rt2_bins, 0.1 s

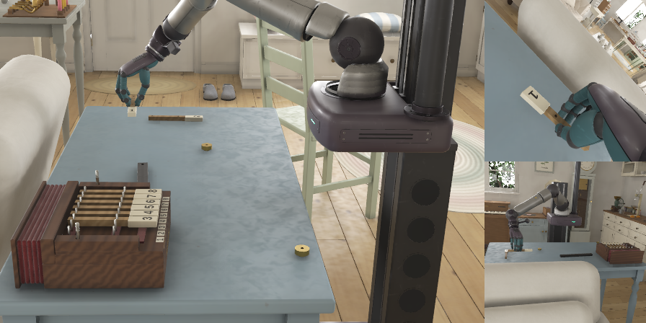R 583 -395 859, 7 1 -100, 96 25 7, 7, tips 16 36 124, 21 59 125, 4 57 125, -12 53 122, -27 54 109. Base. Camera 374 1519 1431, -5 -93 -36, -100 4 2

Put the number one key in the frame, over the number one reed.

0 127 149 135 128 128 138 255 128 128 128 128 128 128 128 128 128 128 128 128 128 128 128 128 128 128
